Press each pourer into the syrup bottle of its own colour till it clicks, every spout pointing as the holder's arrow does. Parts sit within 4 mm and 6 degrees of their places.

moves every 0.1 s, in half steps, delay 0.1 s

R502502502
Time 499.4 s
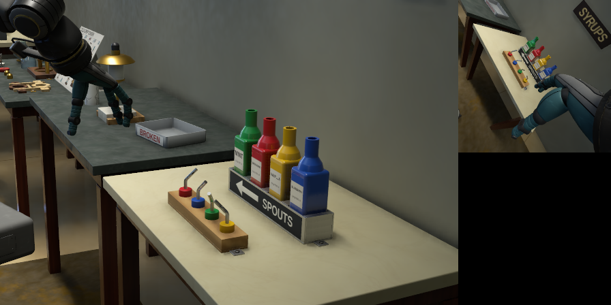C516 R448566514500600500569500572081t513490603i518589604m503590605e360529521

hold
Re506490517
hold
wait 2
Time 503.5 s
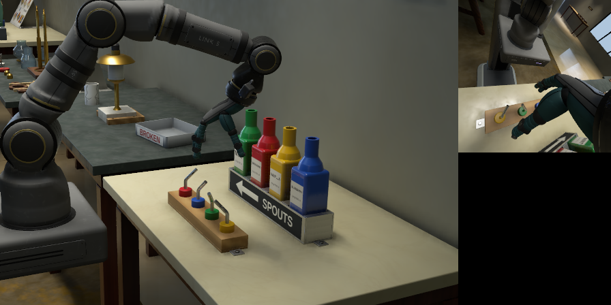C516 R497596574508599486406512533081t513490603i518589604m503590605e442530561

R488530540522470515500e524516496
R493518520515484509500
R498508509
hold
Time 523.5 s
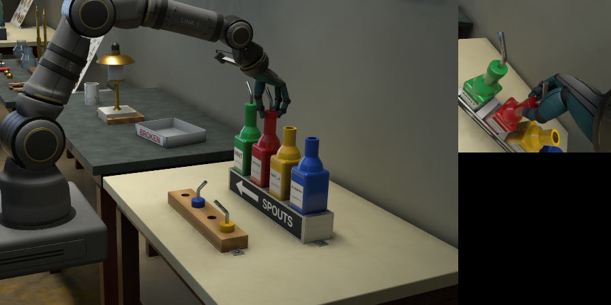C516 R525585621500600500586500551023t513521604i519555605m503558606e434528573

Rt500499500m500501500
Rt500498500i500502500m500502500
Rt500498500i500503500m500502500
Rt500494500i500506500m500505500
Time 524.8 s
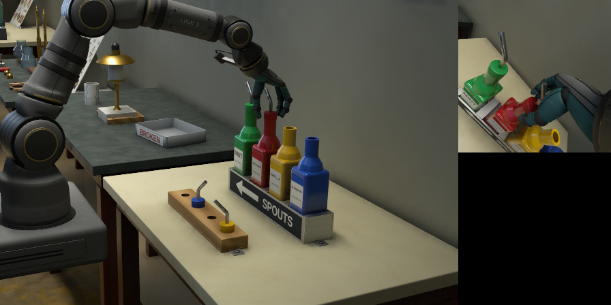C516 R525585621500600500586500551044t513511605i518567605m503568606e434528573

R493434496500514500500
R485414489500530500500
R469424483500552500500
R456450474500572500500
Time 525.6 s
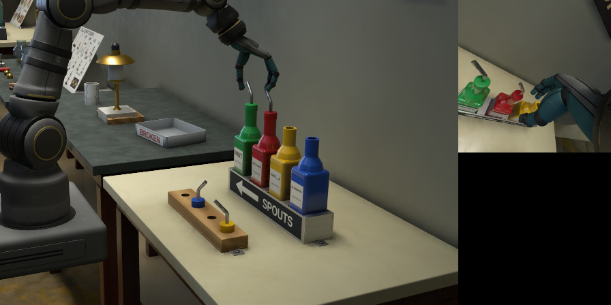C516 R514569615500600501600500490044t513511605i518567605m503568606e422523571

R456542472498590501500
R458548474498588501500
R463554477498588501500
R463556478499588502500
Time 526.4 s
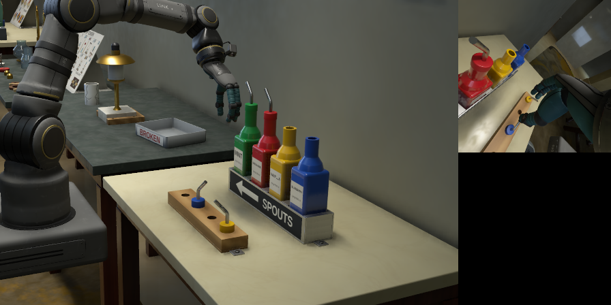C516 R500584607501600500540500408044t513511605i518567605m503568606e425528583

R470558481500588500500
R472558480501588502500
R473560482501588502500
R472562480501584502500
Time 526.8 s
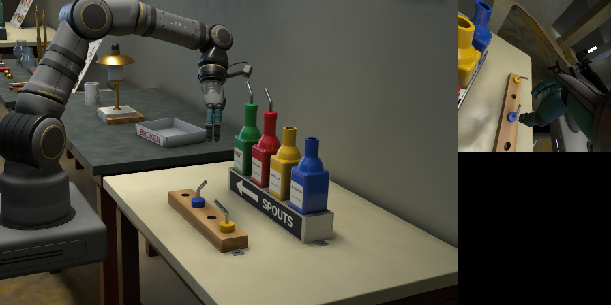C516 R494596603501600500478500402044t513511605i518567605m503568606e432535590

R470566481500572500500
R470568479500556500500
R475558484500534500500
R482544486
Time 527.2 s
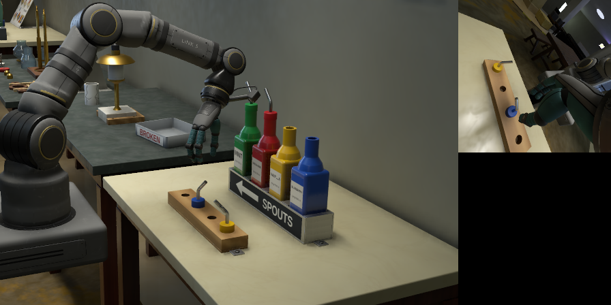C516 R488608600501600500439500420044t513511605i518567605m503568606e434537592

R490524492
R495512497
hold
hold
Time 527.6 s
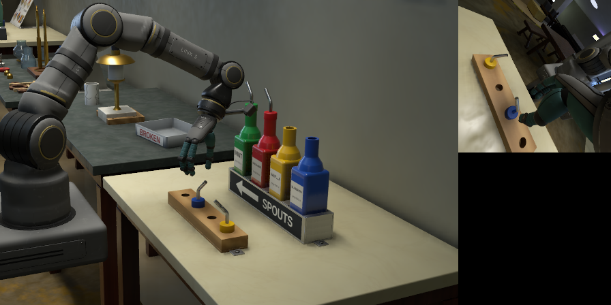C516 R486612599501600500437500423044t513511605i518567605m503568606e434537592

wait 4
R502500499
hold
hold
hold
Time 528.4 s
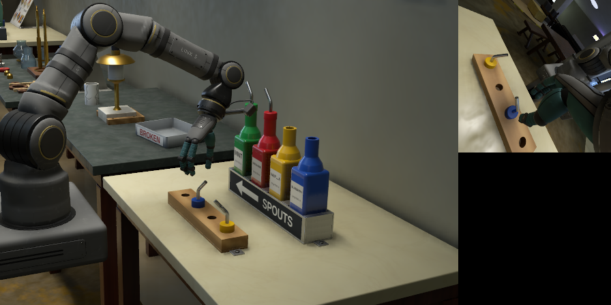C516 R487611599501600500437500423044t513511605i518567605m503568606e434537592

R501512498
R501526498
R499552498501502502500
R500570500
R500578500
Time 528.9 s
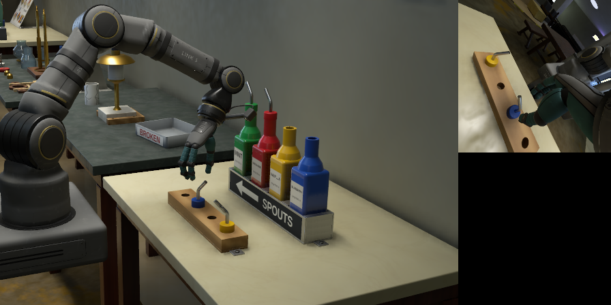C516 R486617599500600500436500423044t513511605i518567605m503568606e436540594

R502572499
R502556499
R501536498
R499520498
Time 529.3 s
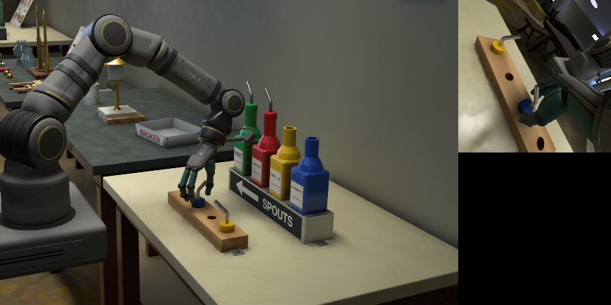C516 R487628599500600500436499423044t513511605i518567605m503568606e438543596

hold
hold
hold
Rt500504500i500497500m501496500
Rt500510500i500492500m501491500
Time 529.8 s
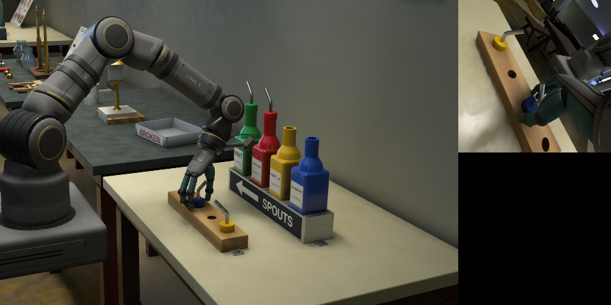C516 R486631599500600500436500423044t513511605i518567605m503568606e439544597

Rt500513500i500488500m501487500
Rt500512500i500488500m500487500
Rt500503499i500497499m500498499
Rt501511497i500495498m500497498
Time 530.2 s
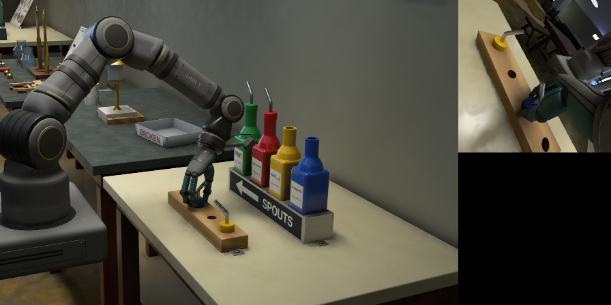C516 R486631599500600500436500423025t513519605i518557606m504558607e439544597

Rt502520493i499491496m500495496
Rt502523492i499488496m500493497
R502500499i499486496m500491497
R502492499t500514496i500490498m501493498
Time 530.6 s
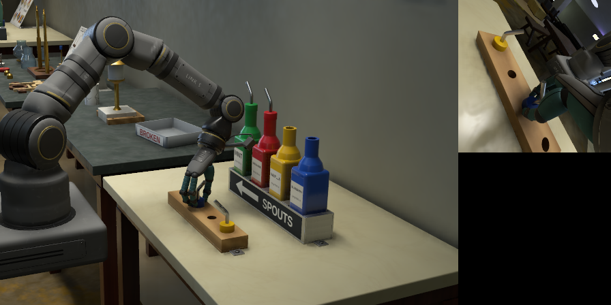C516 R487631599500600500436500423023t513522604i517557605m503559605e439544597

R500482500
R499468498
R501454498500498500500m500493498
R507434496500488500500
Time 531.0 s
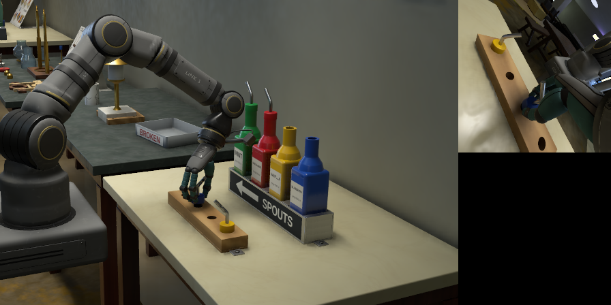C516 R486626599500600500436500423023t513522604i518557605m504559605e437542595

R515418496500476500500
R521416493500454500500
R527422491500434500500t501516496
R532432490500420500500t501518495i499489497m501492498
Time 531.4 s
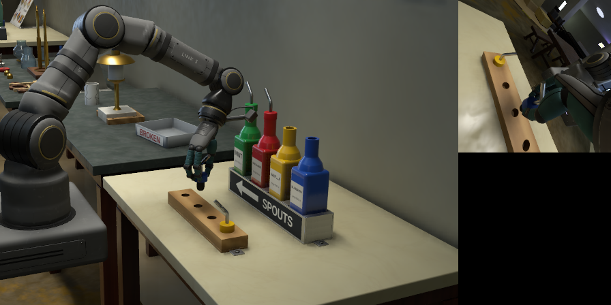C516 R489613598500600500448500415023t513522604i518557605m503559605e434537592

R538438488500416500500t502520494i499487496m501491497
R542444485500416500500t502521493
R544446485499416498500
R545448484499416498500
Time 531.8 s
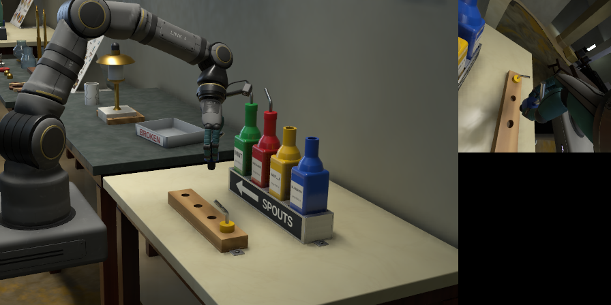C516 R495601596500600501497501400023t513522604i518556605m504558605e428531586

R547450484499416498500
R549450483500416500500
R549452483500416500500
R551452483499416498500
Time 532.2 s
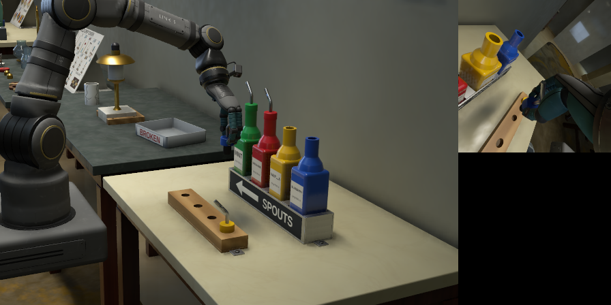C516 R505590593499600500554501416023t513522604i518556605m504558605e422524574

R552454485499416498500
R553454482499416498500
R555456482500416500500
R557458481502416499500
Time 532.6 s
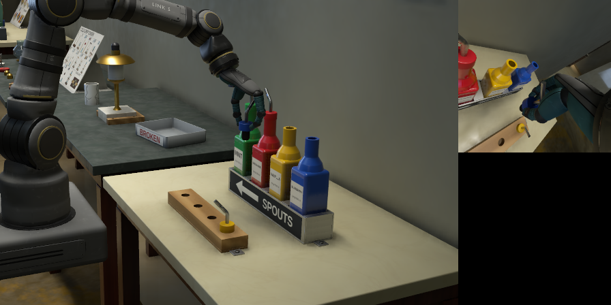C516 R513582591499600500586500449023t513522604i518556605m504558605e420522567

R557462481502416499500
R561464480502416499500
R565470479501416498500
R571480478501416498500
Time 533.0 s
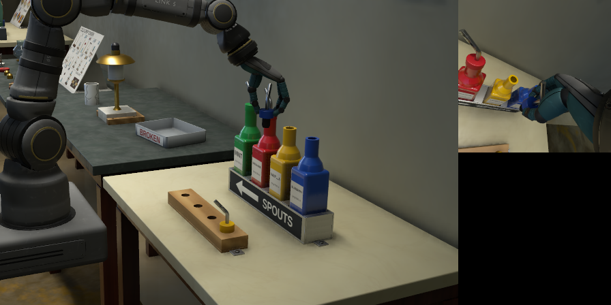C516 R524574587499600499600501507023t513522604i518556605m504558605e424523565

R575490477501420498500
R576508476502432499500
R576522476504450499500
R561526480504472499500
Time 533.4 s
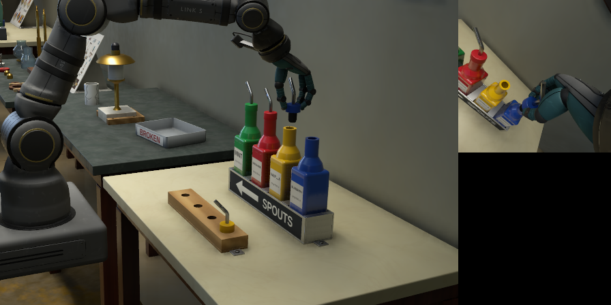C516 R536572583500600499588501548023t513522604i518556605m504558605e436528566

R542520487
R521512494
R508508498500500500500t501514496i499491498m500493498
hold
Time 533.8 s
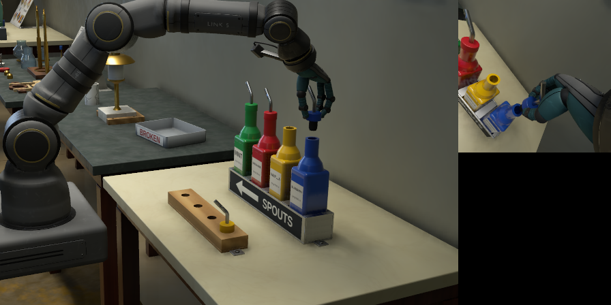C516 R545575580500600500581500558023t513522604i518556605m504558605e447534564

hold
R498512501
R496522501
R499528502
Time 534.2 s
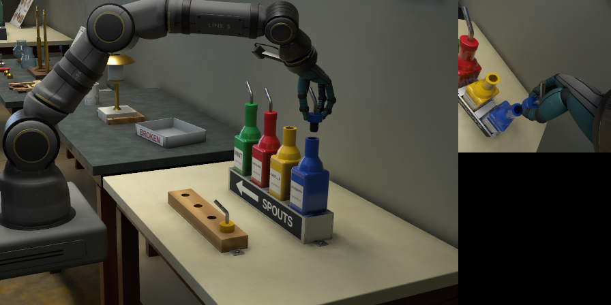C516 R545576580500600500581500558023t513522604i518557605m503558606e447534564

R498530501
R500532500
R500534500
R500538500
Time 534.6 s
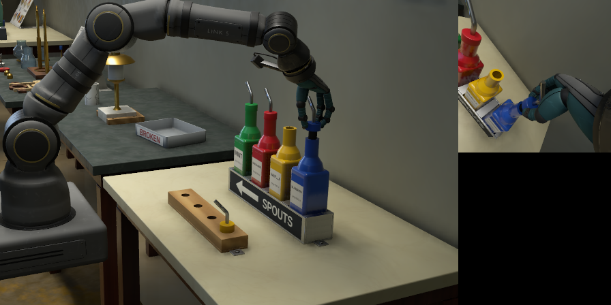C516 R545581581500600500581500558023t513522604i518557605m503558606e447534565

R500538500
R500532500
R500532500t501516496i499491497
R501530498t501518495i499489497m501492498
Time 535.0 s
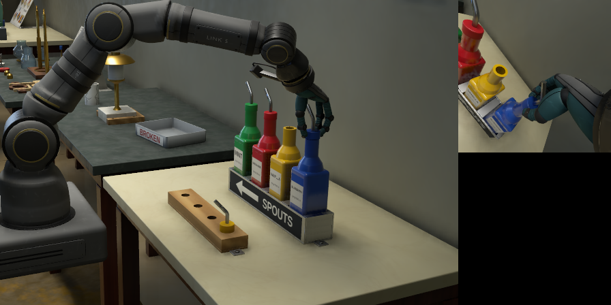C516 R544585581501600500581499558023t513522604i518556605m503558605e447534565

R501520498t501520494i499489496m501491497
R501506498t501521493
R503494497
R503488497
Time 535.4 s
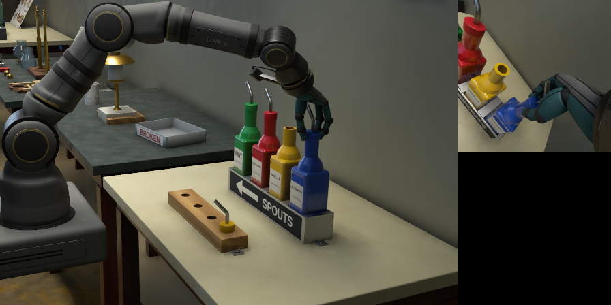C516 R544587581501600500581499558022t513522604i517555604m504558605e447534565

R501486498
R499486498
hold
hold
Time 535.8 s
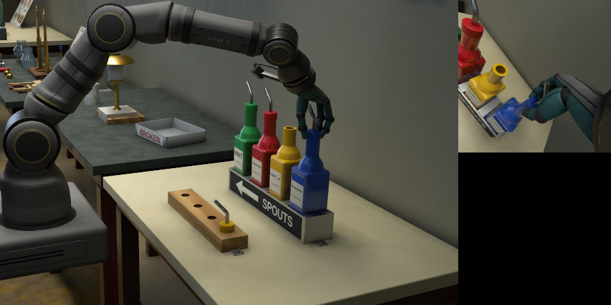C516 R545585581500600500581500558022t513522604i517555604m504558605e447534565

hold
hold
R498498501t500511497i500495498m500495498
R498500501t499500500i500499500m500499500
Rt500499500i500501500m500501500
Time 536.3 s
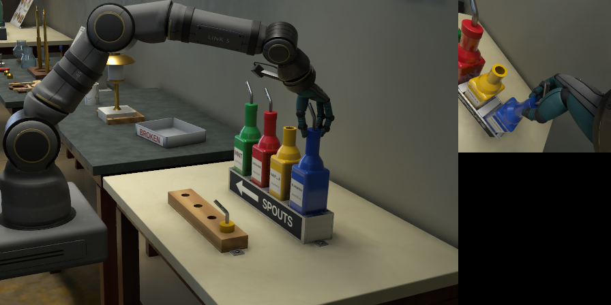C516 R545585581500600500581500558023t513522604i517555604m504559605e447534565

R499502498t500498500i500503500m500502500
Rt500498500i500503500m500503500
Rt500497500i500503500m500503500
Rt499491500i500510501m500508500
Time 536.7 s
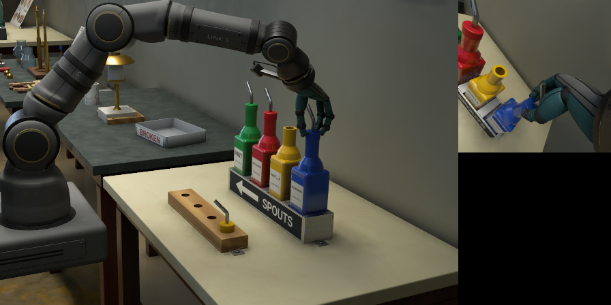C516 R545585581500600500581500558029t513519604i517558604m504562606e447534565

Ri500513501m500506500
Ri500509501
Rt500498500i500503500
R498504501i500499500
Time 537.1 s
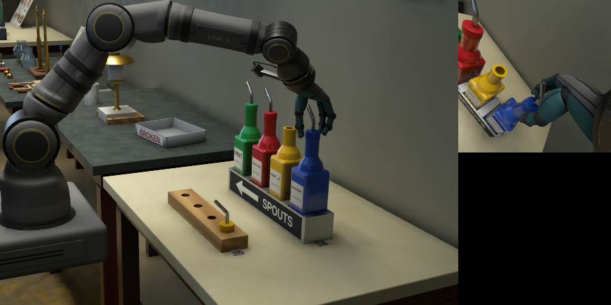C516 R545585581500600500581500558044t513511604i517568605m504567606e447534565

hold
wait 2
R500488500
R500470500500498500500
R499436498500496500500
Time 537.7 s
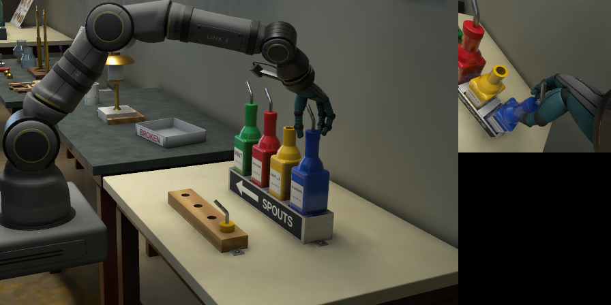C516 R544583581500600500581500558044t513511604i517568605m504567606e447534564

R490412494500490500500
R463408485500474500500
R429428473500456500500
R406478462500444500500
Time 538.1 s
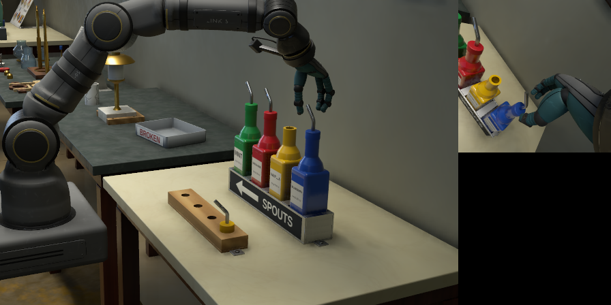C516 R541569579500600500575500566044t513511604i517568605m504567606e444532562

R395530463501440502500
R403576467501438502500
R414600471501438502500
R423614474501438502500
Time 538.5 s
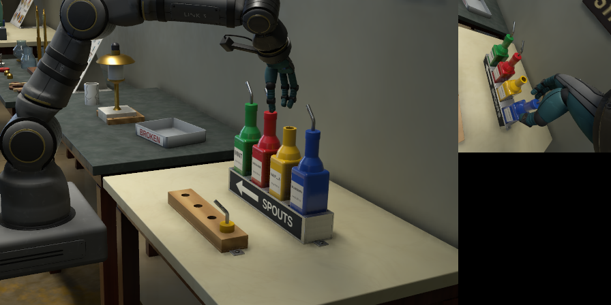C516 R523574573501600500545500589044t513511604i517568605m504567606e436527557

R430620477501438502500
R433622480501438502500e518510499
R437618479501442502500
R446606483499456502500
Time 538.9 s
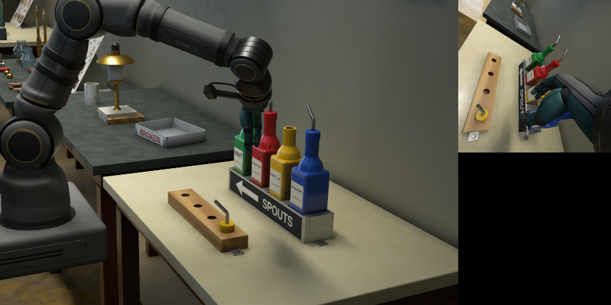C516 R510595568500600500508500600044t513511604i517568605m504567606e438528556

R457588484498472501500
R468566490
R480542493
R491522496
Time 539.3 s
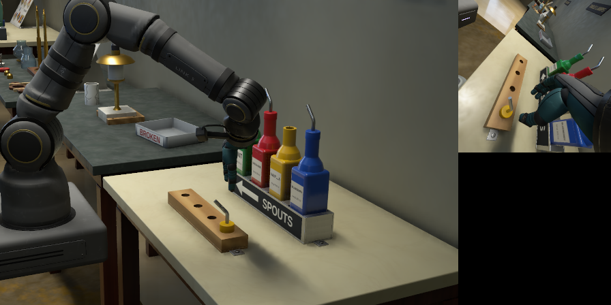C516 R502610566500600500491500600044t513511604i517568605m504567606e440529556

R497510497
hold
hold
hold
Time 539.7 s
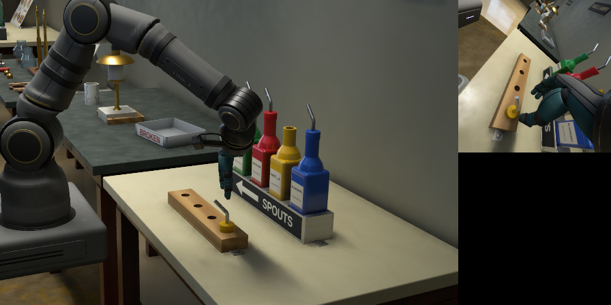C516 R501612565500600500491500600044t513511604i517568605m504567606e440529556

hold
hold
R502502501
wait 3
R500512500
R500526500
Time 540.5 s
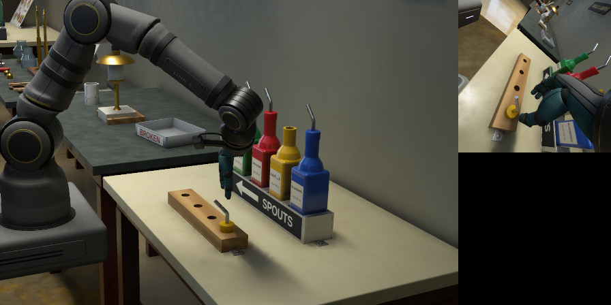C516 R502612565500600500491500600044t513511604i517568605m504567606e440529556

R500550500
R502570499
R502578499
R500574500
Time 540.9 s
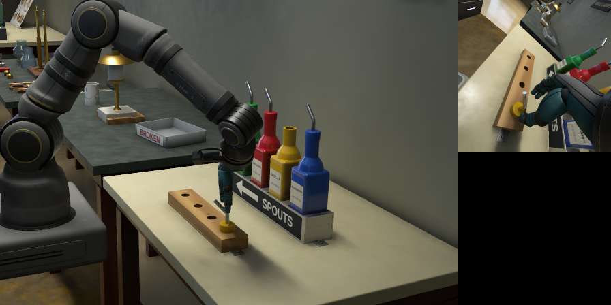C516 R502621565500600500491500600044t513511604i517568605m504567606e443531555

R500556500
R501536502
R500520500500498500500
hold
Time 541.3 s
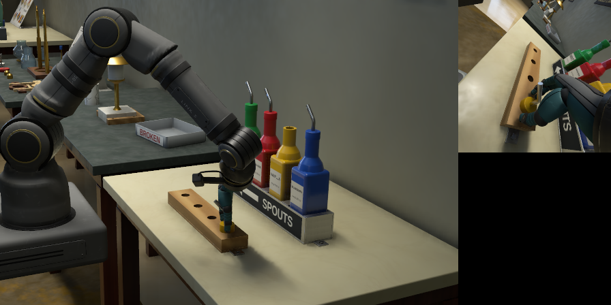C516 R502630565500600500491500600044t513511604i517568605m504567606e449535555

hold
hold
Rt500503500i500497500m500496500
Rt500508500i500492500m500491500
Rt500512500i500488500m500487500
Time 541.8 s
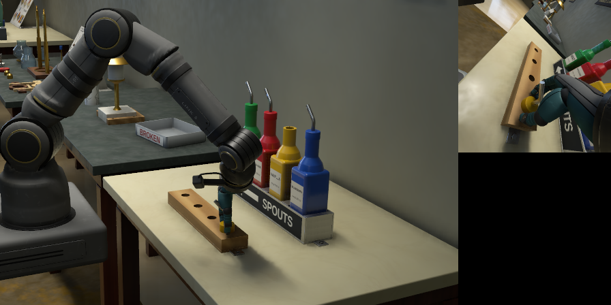C516 R502631565500600500490500600041t513512604i517566605m504566606e449535555

Rt500511500i500488500m500488500
Rt500509500i500494500m500494499
Rt500503499i500497499m500497498
Rt501512496i500493497m500495497
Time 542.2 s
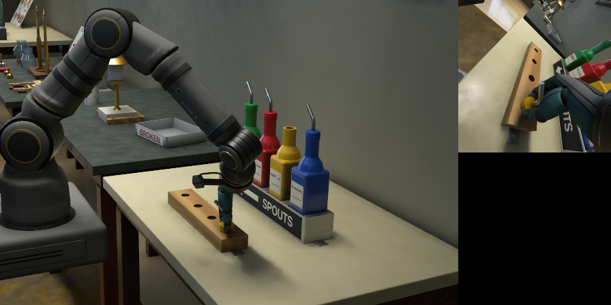C516 R502630565500600500490500600025t513519605i517557606m503557606e449535555

Rt502520494i500487496m500492497
R500500500t502524492i500486495m500492497
R500492500m500491497
R500482500t501520494i499488496m501492497
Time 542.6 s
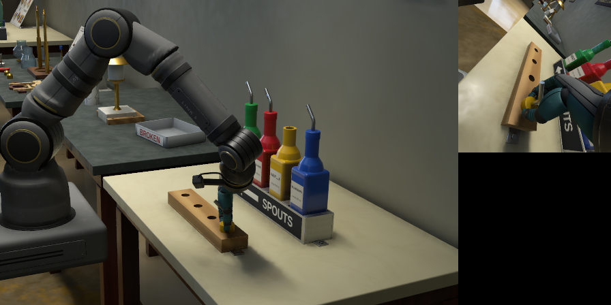C516 R502630565500600500490500600023t513520604i518556605m503556605e449535555

R502468499t501516496i499491498m501493498
R502452501500502500500
R506428507500508500500
R511406512500516500500i499490497
